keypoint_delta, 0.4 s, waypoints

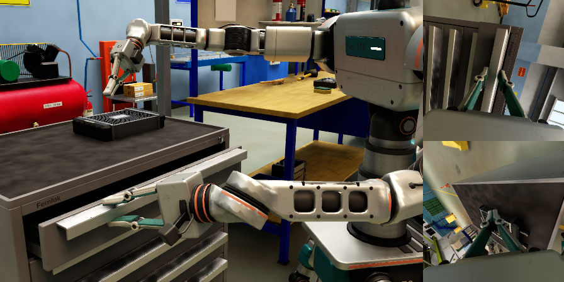R -317 202 1277, -29 67 -69, 43 73 53, 0. L -174 331 696, -88 26 40, -22 -96 16, 27. Camera 1205, 0 27 96, 100 -1 0

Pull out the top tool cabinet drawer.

R500500500500500500500500500 L635499397507532496496480504
